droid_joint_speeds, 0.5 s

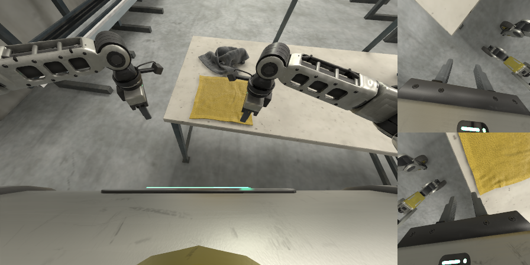R joints 59 45 -70 112 68 -95 -7, 395 -172 933, 0 0 -100, 94 -35 0, 36. L joints 78 49 -90 112 79 -85 -7, 402 189 952, 0 0 -100, -94 -35 0, 50. Torso joints 482. Base. Head 0 62. Camera 104 0 1336, 47 0 -88, 0 -100 0

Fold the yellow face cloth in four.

[0.00, -0.01, 0.00, -0.01, 0.00, 0.00, -0.01, 0.67, 0.00, 0.01, 0.00, 0.00, 0.00, 0.00, -0.01, 0.54, 0.000, 0.000, 0.000, -0.155, 0.00, 0.00]
